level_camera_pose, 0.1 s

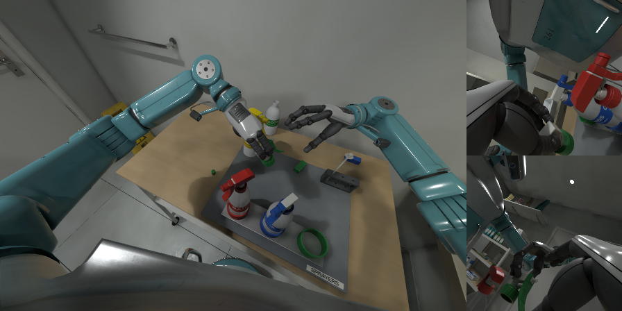R 178 294 292, -77 59 -24, -61 -79 0, 96, tips 15 -12 123, 21 104 125, 4 106 125. L 72 310 256, 50 86 -9, -41 32 85, 14, tips 15 -29 124, 21 -60 124, 4 -56 125. Base. Camera 1396, 0 78 62, 100 0 0
R545573323423559476439421500096t500500500i500500500m500500500 L518578314550586491459532585014t500500500i500500500m500500500 B500500500

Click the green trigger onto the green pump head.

R549572323425564483434425509096i500501500m500501500 L511576318550586495448535578000t499490497i500502499m500507496
